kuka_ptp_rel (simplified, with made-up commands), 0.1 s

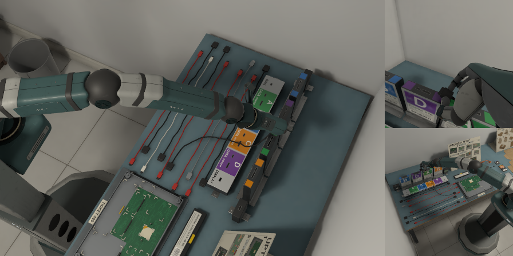R joints 65 76 46 13 42, 436 -724 166, 48 -6 -88, -13 -99 -1, 10, tips 19 29 107, 18 63 108, 6 45 62. Torso joints 768. Base. Camera -221 -807 1431, 38 24 -89, 39 -92 -7

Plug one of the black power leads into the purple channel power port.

PTP_REL {A1 0.00, A2 0.51, A3 -0.64, A4 0.14, A5 0.00}
GRIP(0.0)
SET_thumb({thumb_x -0.2, thumb_y -1.9, thumb_z 1.0})
SET_index({index_x 0.0, index_y 1.0, index_z 1.0})
